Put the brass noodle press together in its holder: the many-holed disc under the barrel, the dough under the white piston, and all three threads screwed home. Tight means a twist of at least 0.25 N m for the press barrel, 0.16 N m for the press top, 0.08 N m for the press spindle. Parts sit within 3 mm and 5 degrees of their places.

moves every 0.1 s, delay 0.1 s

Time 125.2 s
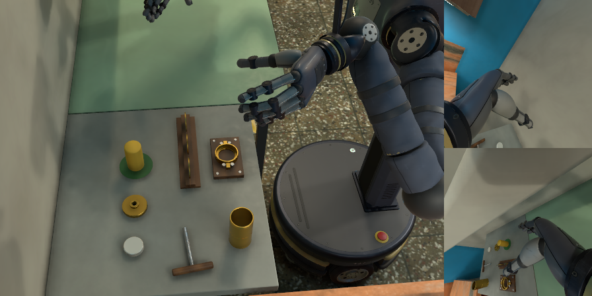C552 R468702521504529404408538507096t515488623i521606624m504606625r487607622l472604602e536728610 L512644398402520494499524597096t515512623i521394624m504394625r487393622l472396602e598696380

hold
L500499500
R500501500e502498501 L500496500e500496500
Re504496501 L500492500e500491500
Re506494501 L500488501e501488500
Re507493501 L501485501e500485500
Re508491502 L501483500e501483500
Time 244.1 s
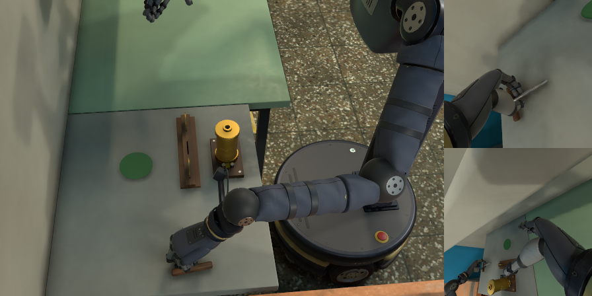C552 R468702521504529404408538507096t515488623i521606624m504606625r487607622l472604602e545717611 L487762380500600500597500523006t516462621i523440624m506441623r490460563l479460557e587721405

Li500504499m500504499r500500497l500500498
Lt501493498i500505499r500500497l500500498
Lt501492498m499505499l500500498
Li499505499r500499497l500499498
Lt500491497i499506498l500499498
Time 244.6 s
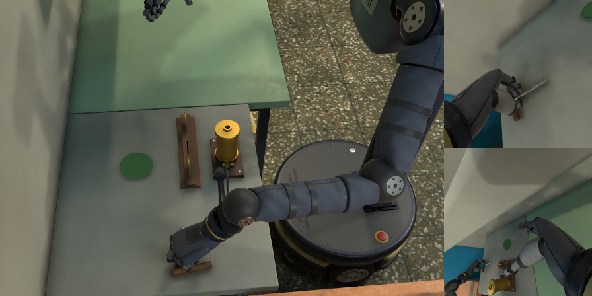C552 R468702521504529404408538507096t515488623i521606624m504606625r487607622l472604602e545717611 L487761380500600500597500523005t516461622i523441624m506441624r491460558l479460553e587721405

Lt501490497m500506498
Lr499499499l500499499
Ll500499499
Lr499499499
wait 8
L501501500
L501500500
hold
L500499500
hold
L500498500
hold
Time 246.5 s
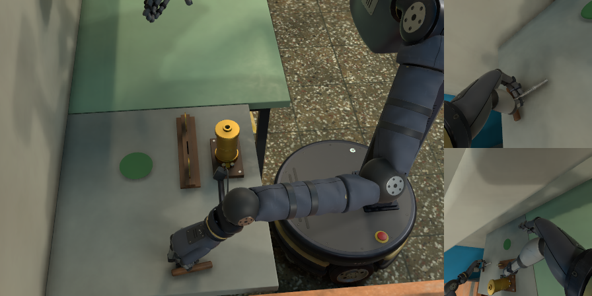C552 R468702521504529404408538507096t515488623i521606624m504606625r487607622l472604602e545717611 L487761380500600500597500523005t516461622i523441624m506442624r490458556l478458551e587721405

L500497500
hold
hold
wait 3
L500499499
hold
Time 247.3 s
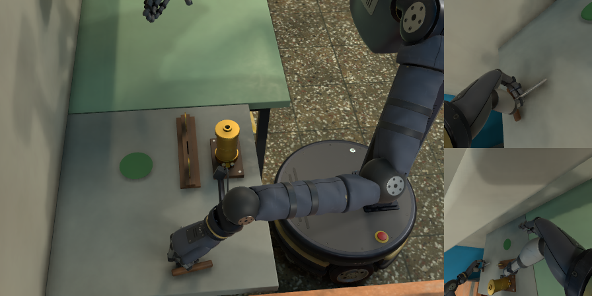C552 R468702521504529404408538507096t515488623i521606624m504606625r487607622l472604602e545717611 L487760380500600500597500523005t516461622i523441624m506442624r490458556l478458551e587721405

L501499500
hold
Lt500489496i499506498m500507497r500499500
L500499500
L500495500
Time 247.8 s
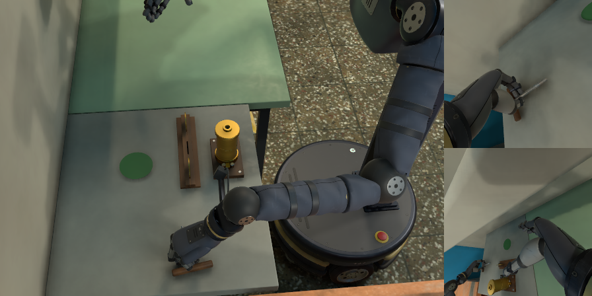C552 R468702521504529404408538507096t515488623i521606624m504606625r487607622l472604602e545717611 L487760380500600500597500523005t516461622i523441624m507442624r490458556l478458551e587721404

L500489501500501500500t501488495i499507498m499507497
L501479503500503502500
L503470507500506505500
L507466516499512510500
L510465524498518516500
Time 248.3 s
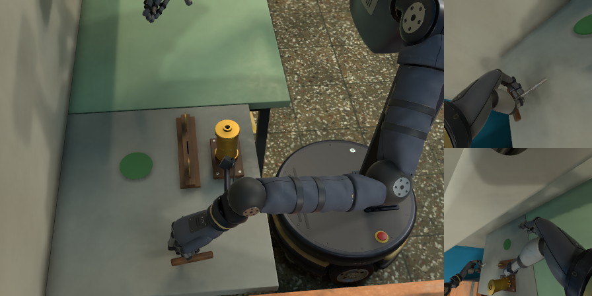C552 R468702521504529404408538507096t515488623i521606624m504606625r487607622l472604602e545717611 L488750382494600500599506516004t516461622i523442625m506442624r490457556l478458551e589719402

L513466532496523520500
L515467536494526523500e538507501
L516469539491528525500e536508505
L516471540488528526500e532508507
L515474540485527527500e527510511
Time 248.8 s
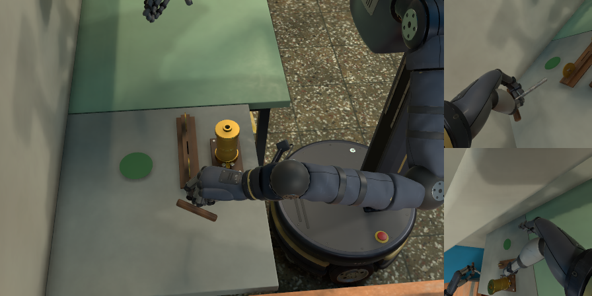C552 R468702521505529404408538507096t515488623i521606624m504606625r487607622l472604602e545717611 L495729403450586499580546462004t516461622i523442625m506443624r490457556l478458551e612722402

L515476541482526527500e521513515
L516477542479524528500e516515519
L516479543476522529500e512517522
L515481544473520529500e510517524
L515484545471517529500
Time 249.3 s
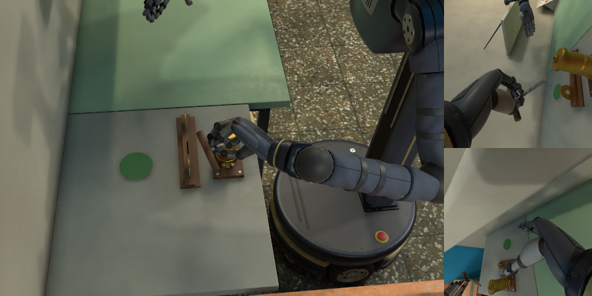C552 R468702521504529404408538507096t515488623i521606624m504606625r487607622l472604602e545717611 L501717424415553500531549419004t516461622i523442625m506443624r490457556l478458551e620729410

L514487545469513530500
L513490544469510529500
L511496537473506524500
L509502527479503518500
L505505516488501511500
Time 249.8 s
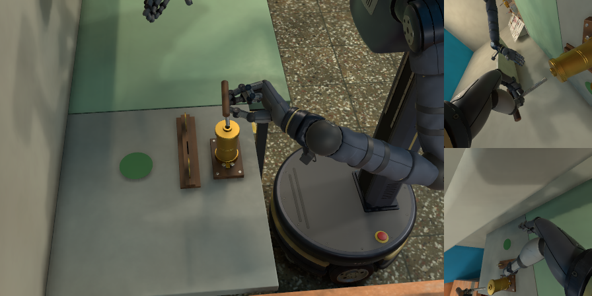C552 R468702521504529404408538507096t515488623i521606624m504606625r487607622l472604602e545717611 L508710447400505501499504400004t516461622i523442625m506443624r490457556l478458551e626736423

L502505507495500505500
L501503503498501502500
hold
hold
hold
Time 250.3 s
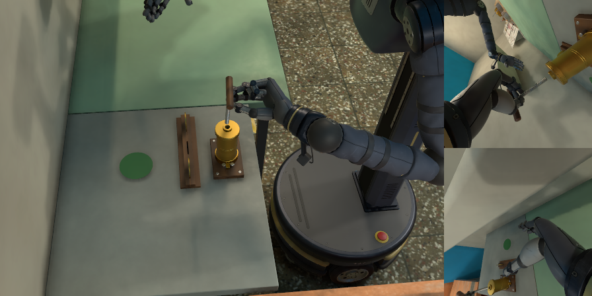C552 R468702521504529404408538507096t515488623i521606624m504606625r487607622l472604602e545717611 L509711450400498502498495400004t516461622i523442625m506443624r490457556l478458551e629737428

Lt500488496m500508496l501501501
hold
hold
Ll501501501
hold
Ll501501501
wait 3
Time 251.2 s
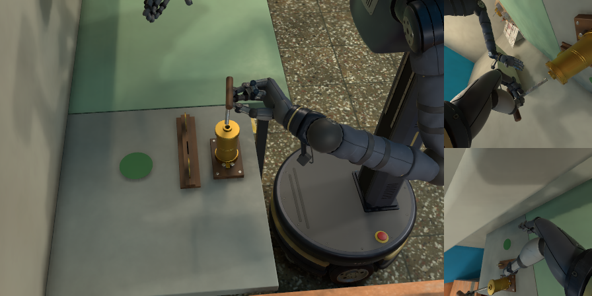C552 R468702521504529404408538507096t515488623i521606624m504606625r487607622l472604602e545717611 L509711450400498502498496400004t516462623i523442625m507443624r490457557l479460553e629737428

L499502500500499498500
L499503500499499497500
L500504500499500498500
L500505501499500498500
L500505501
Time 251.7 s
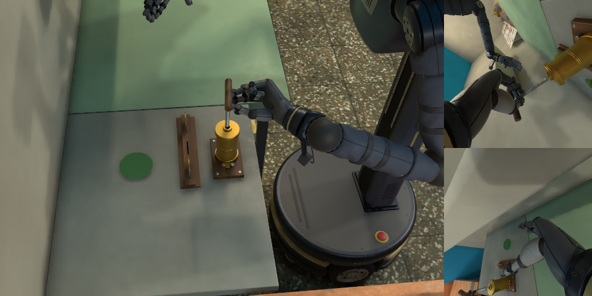C552 R468702521504529404408538507096t515488623i521606624m504606625r487607622l472604602e545717611 L509713450400501502498494400004t516462623i523442625m507443624r490457557l479460553e628737427

L500503500
L500502499500504500500
L500501498500508500500
L499502497500515500500
L498501496500521499500
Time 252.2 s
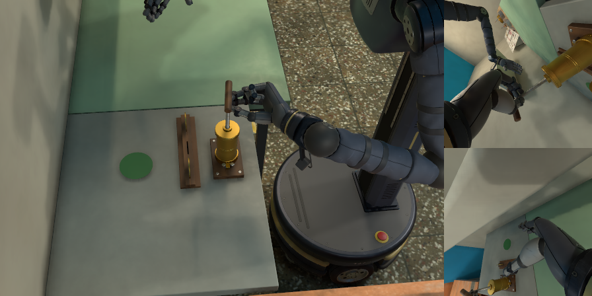C552 R468701521504529404408538507096t515488623i521606624m504606625r487607622l472604602e545717611 L509714450401502514486494401004t516462623i523442624m507443624r490457557l479460553e625736423

L498501495500524499500
L497501495500525500500
L497501496500521500500
L498500497500516500500
L499500499500509500500
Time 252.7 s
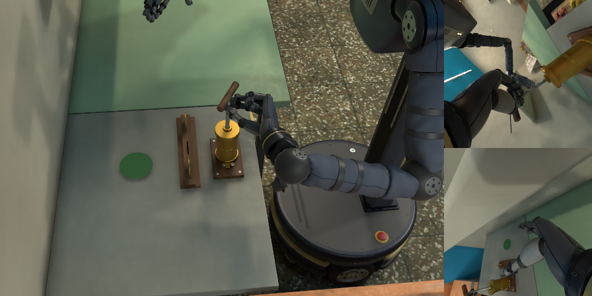C552 R468702521504529404408538507096t515488623i521606624m504606625r487607622l472604602e545717611 L508714449415502552448494415004t516462623i523442624m507443624r490457557l479460553e610731413

hold
hold
hold
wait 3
Lt500494498i500503499m500504498l500501501
L500500500501500499500t500499500i500500501m500501500l500500501
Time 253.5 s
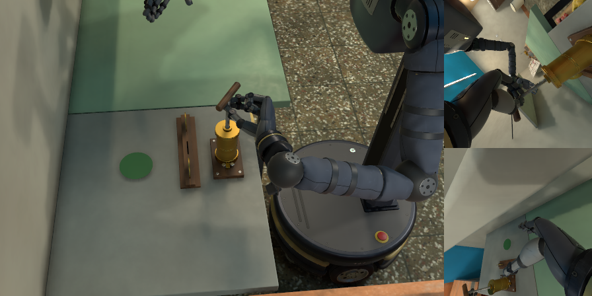C552 R468701521504529404408538507096t515488623i521606624m504606625r487607622l472604602e545717611 L508714449416502554446494416004t516462623i523442624m507443624r490457557l479460553e609731412

Lt500501500i500498500m500498500l500499500
L500501499501500499500t500503500i500497500m500497500l500499500
L504500497t500504500i500496500m500496500
L509498495t500509500i500492500m500491500r500501502l501500501
L513492492502500495500t500518501i500484500m500483501r500502504l500500503
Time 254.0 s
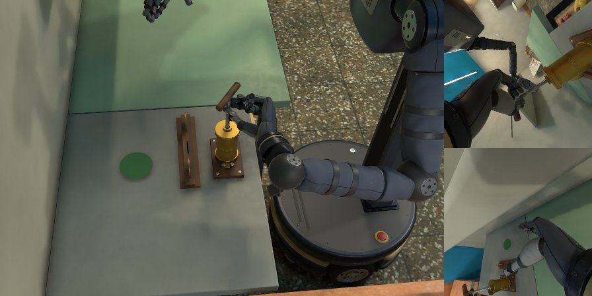C552 R468702521504529404408538507096t515488623i521606624m504606625r487607622l472604602e545717611 L510714448416502554446496416012t516466623i523438625m507439624r490457557l478460553e609731412

L514484490504500489500t499524501i500478500m499479501r500501503
L508471494508499479500t499528501i500473500m499476501r500501506l500500503e502481477
L499461500512496469500t500527500i500473500m499473500r500501505l500500503e494473470
L492460504513493462500m500480500r500501505l501500502e489468468
L488463506514490459500t500511499r500500502l501500502e487463468
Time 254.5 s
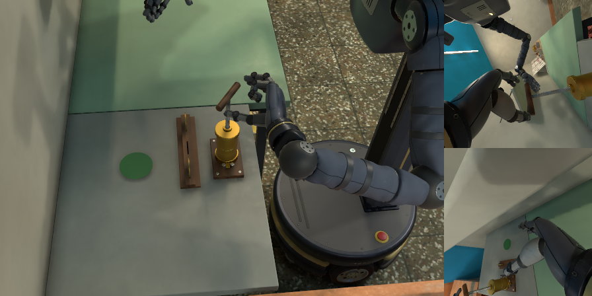C552 R468701521504529404408538507096t515488623i521606624m504606625r487607622l472604602e545717611 L513701446419527552455528416086t515503625i523400626m506403626r490460564l478460557e611723403

L487469507514486458500r500500501e490457468
L487476507512482458500e494449468
L487485507509479461500l500501501e495444471
L487493507507478464500e493444477
L488501506505478468500
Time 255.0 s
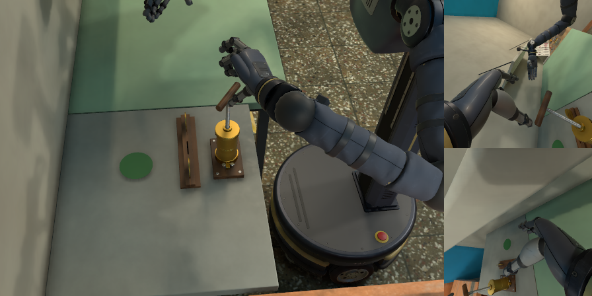C552 R468701521504529404408538507096t515488623i521606624m504606625r487607622l472604602e545717611 L506690449448576540526558423096t515510624i523397625m507397625r490460566l478461559e605691383

L488509505503478472500
L490516504502481478500
L494520503500487486500
L497519502500493493500
L499514501
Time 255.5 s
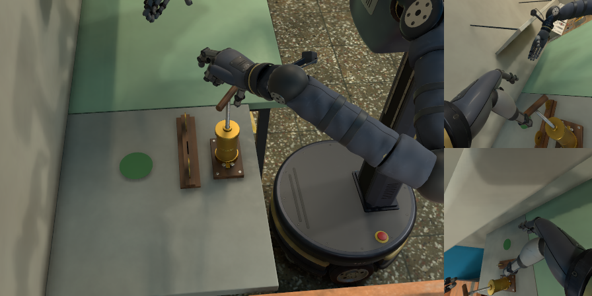C552 R468702521504529404408538507096t515488623i521606624m504606625r487607622l472604602e545717611 L503698451468590530565544438096t515510624i523397625m507397625r490460566l478461560e599684381

L500508500
L500503500499500500500
hold
hold
hold
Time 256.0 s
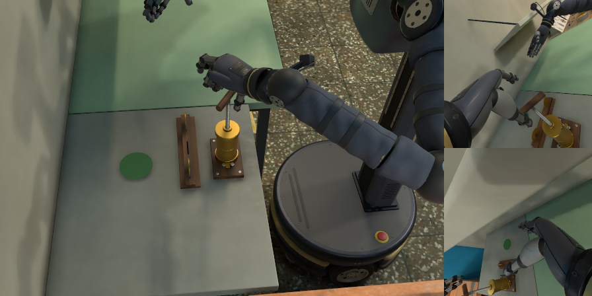C552 R468702521504529404408538507096t515488623i521606624m504606625r487607622l472604602e545717611 L503701451468590529566543439096t515510624i523397625m507397625r490460566l478461560e599685382

L496499498
L490499497501501500500
L486500497
L484500499
L482500504
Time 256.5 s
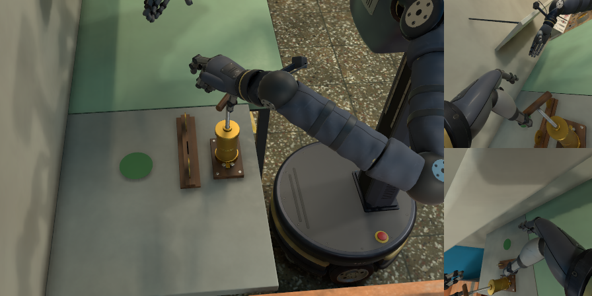C552 R468702521504529404408538507096t515488623i521606624m504606625r487607622l472604602e545717611 L498701450469590531565544438096t515510624i523397625m507397625r490460566l478461560e596688383

L480500511
L483500521
L488500530
L502500533
L516500529t501498501
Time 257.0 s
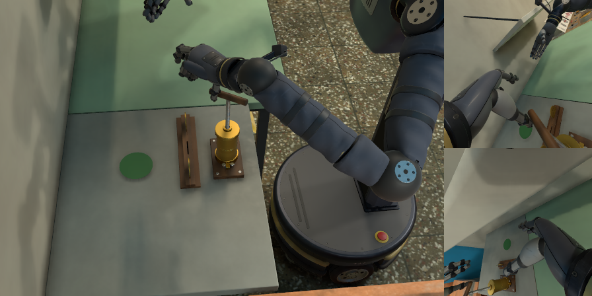C552 R468702521504529404408538507096t515488623i521606624m504606625r487607622l472604602e545717611 L490701460469590530565544438096t514511623i523397625m507397625r490460566l478461560e583694389

L527499518
L533500506
L531501491
L524501479500500500500t501501500
L512500470
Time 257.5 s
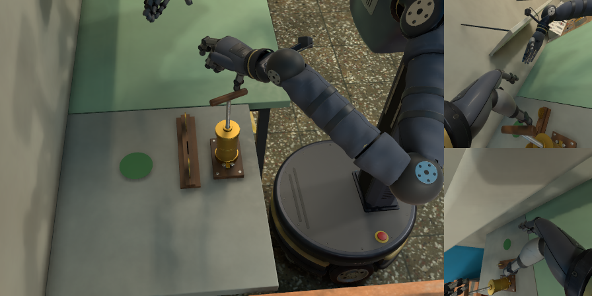C552 R468702521504529404408538507096t515488623i521606624m504606625r487607622l472604602e545717611 L504701464468590530565544438095t515507625i523397625m507397625r490460566l478461560e591692385

L499500467t500502499
L484501472
L472501481t499502499
L467501496t498502499
L468501510
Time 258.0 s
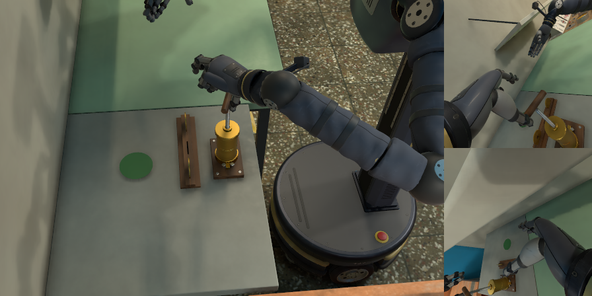C552 R468701521504529404408538507096t515488623i521606624m504606625r487607622l472604602e545717611 L498701450468590530565544438096t516510623i523397625m507397625r490460566l478461560e597687383

L477500523t498500500
L489499531
L504499532t499498501
L517500528t500497500
L528500517t501497500
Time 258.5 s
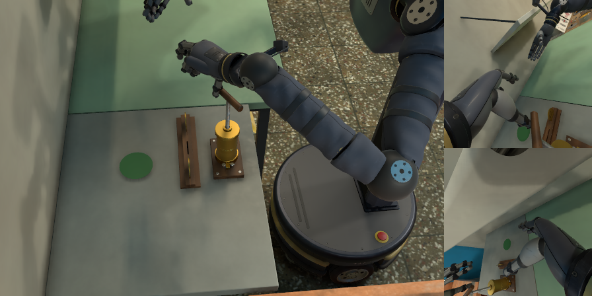C552 R468702521504529404408538507096t515488623i521606624m504606625r487607622l472604602e545717611 L492701464469590530565544438096t513511623i523397625m507397625r490460566l478461560e582695389

L533501504t502498500e525488487
L531500489
L524500477t502499500
L510501470t502498500
L496501468t501498501
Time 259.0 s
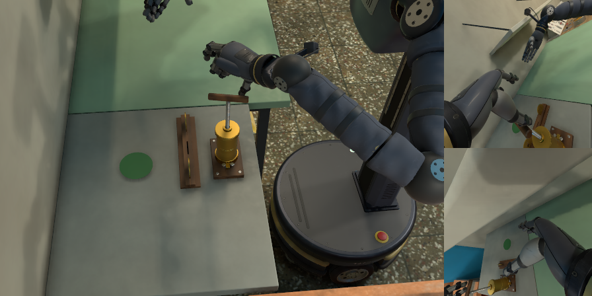C552 R468701521504529404408538507096t515488623i521606624m504606625r487607622l472604602e545717611 L506702460468590530565544438095t516506624i523397625m507397625r490460566l478461560e596688383

L482501473
L472501482t499500500
L467500497
L469500512t498500500
L478500524
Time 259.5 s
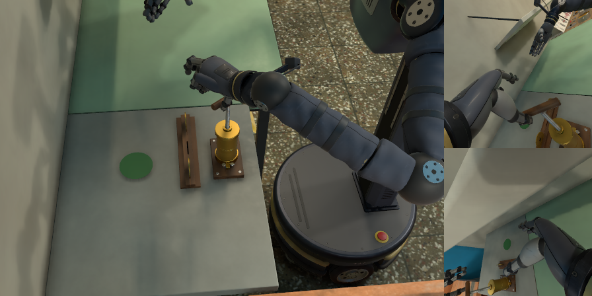C552 R468702521504529404408538507096t515488623i521606624m504606625r487607622l472604602e545717611 L494702452469590531565544438094t517506624i523397625m507397625r490460566l478461560e593690384

L490500531t499499500
L506500532
L519500527
L529500515
L533500502
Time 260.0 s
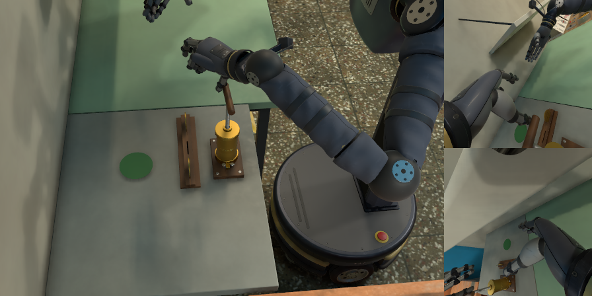C552 R468702521504529404408538507096t515488623i521606624m504606625r487607622l472604602e545717611 L495702467468590530565544438093t514505624i523397625m507397625r490460566l478461560e583695389

L530500488
L523501477t501501500
L509501469
L494500468t501501500
L480500474
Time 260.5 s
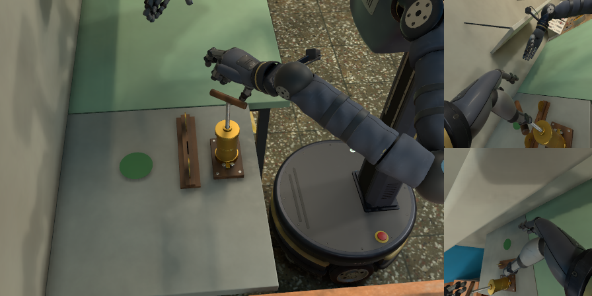C552 R469701521504529404408538507096t515488623i521606624m504606625r487607622l472604602e545717611 L506702456468590530565544438093t516504624i523397625m507397625r490460566l478461560e599685382

L471501484
L467501499e470517510
L470501513t498500500
L480500525
L492500532
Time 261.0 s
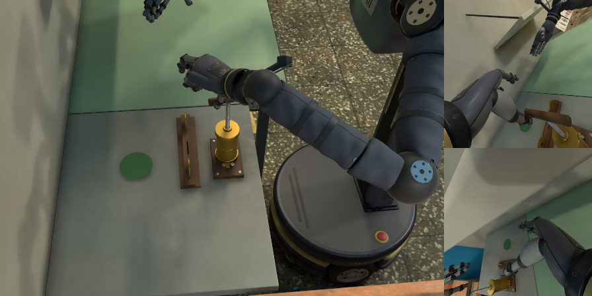C552 R468702521504529404408538507096t515488623i521606624m504606625r487607622l472604602e545717611 L491703454469590531565544438094t516506624i523397625m507397625r490460566l478461560e589691386

L507500532
L520499526t500499500
L529500514
L533500500t501500500
L530500486
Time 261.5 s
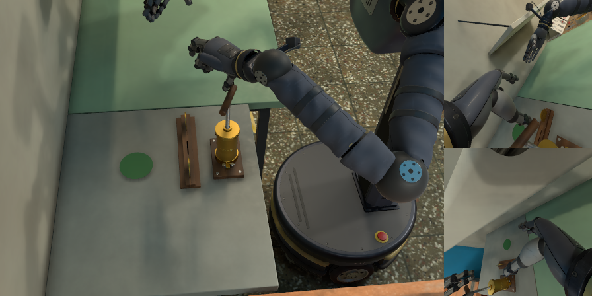C552 R468702521504529404408538507096t515488623i521606624m504606625r487607622l472604602e545717611 L501703466468590530565544438092t514504624i523397625m507397625r490460566l478461560e589692386

L522500478
L511501484t501501500
L503500494t500502500
Lt500504500
Lt499504499
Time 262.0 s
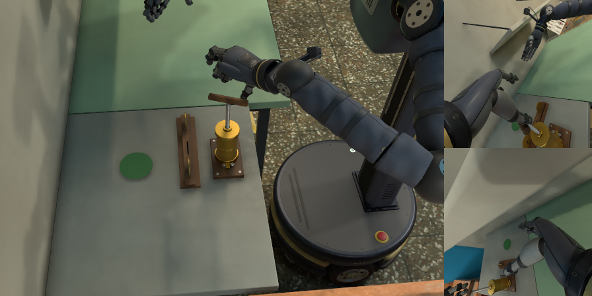C552 R468701521504529404408538507096t515488623i521606624m504606625r487607622l472604602e545717611 L507703460468590530565544438094t516505624i523397625m507397625r490460566l478461560e599685382

Lt499504499
Lt499503498
Lt499501499
Lt499499500
Lt500496501
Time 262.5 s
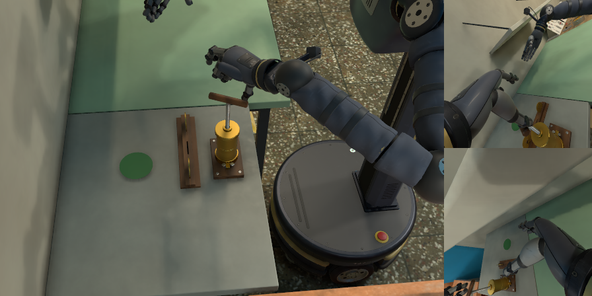C552 R468702521504529404408538507096t515488623i521606624m504606625r487607622l472604602e545717611 L507703460468590530565544438096t515509623i523397625m507397625r490460566l478461560e599685382

Lt500495501
L500498500t500486502i500507500m500508500
L500494500500499500500t500485501i500511500m500512500
L496489499500495499500i500511500m500512500
L490485497500488498500t500492500i501511500m500512500
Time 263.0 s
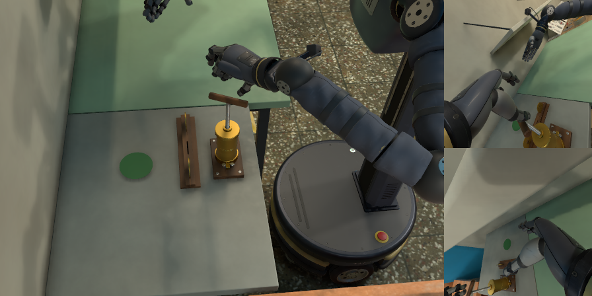C552 R468702521504529404408538507096t515488623i521606624m504606625r487607622l472604602e545717611 L507701460468590530567543439073t515494625i523406626m507406625r490460566l478461560e598685382

L483486495500479497500t500492499i500512500m500512500
L477490493501469496500t500491500i500511500m500512500
L475494491502462495500t500491500i500511500m500512500
L477497491504459495500t500491500i500512500m500512500
L482499492506457495500t500498499i500502499m500502499
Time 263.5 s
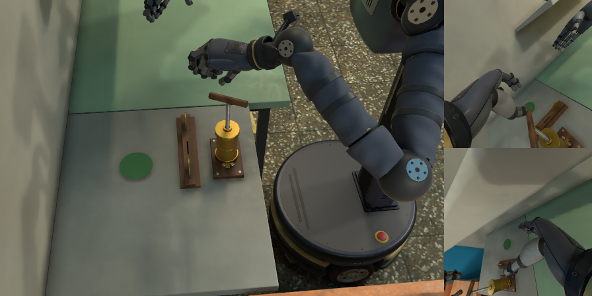C552 R468702521504529404408538507096t515488623i521606624m504606625r487607622l472604602e545717611 L494696455464592512592537491039t515480625i524426626m507427626r490460566l478461560e581693389

L490501492506457493500t500500499i500503500m500502500
L497501494506462492500t500499500i500502500m500502500
L503502497504472493500t500491499i500507499m500507499r500500499l501500498
L506503499503479494500t500496500i500503500m500502500r500500501l501500500
L506503498503482494500t500495499i500504499m500503499r500500499e481494513
